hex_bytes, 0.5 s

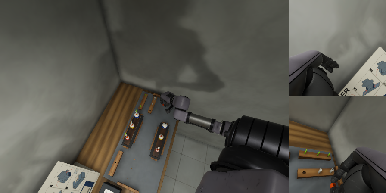R 131 830 418, -3 100 4, -51 -5 86, 1, tips 14 33 125, 21 54 126, 5 44 67, -12 41 59, -27 39 54. L -434 592 -173, 0 100 0, 81 0 -58, 96, tips 15 12 123, 26 -105 124, 5 -106 125, -16 -106 122, -40 -102 103. Base. Head -54 60. Camera 987, 0 87 50, 100 0 0

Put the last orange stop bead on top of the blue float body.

A80387624815807694FFF800800800800800800800800800800800800800800800800800800800800800000800800800800800800800800800800800800800800800800800800800800
